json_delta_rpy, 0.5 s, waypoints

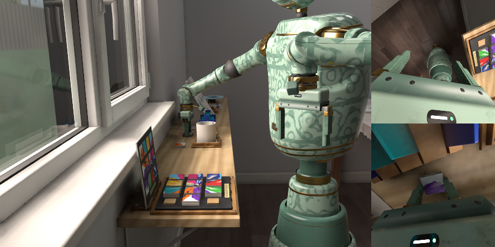R 351 -681 17, 0 1 -100, 38 93 1, 49. L 259 436 240, 0 0 -100, 57 -82 0, 110. Base. Camera 696 1330 480, -16 -97 -20, -98 17 -4

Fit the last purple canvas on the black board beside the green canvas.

{"right": {"position": {"x": 3.4, "y": 19.7, "z": 70.0}, "rotation": {"roll": -0.2, "pitch": 0.0, "yaw": 10.5}, "grip": 0.36}, "left": {"position": {"x": -0.6, "y": -0.2, "z": 0.5}}, "base": {"forward": 0.0, "left": -0.3, "turn_left": 0.0}}
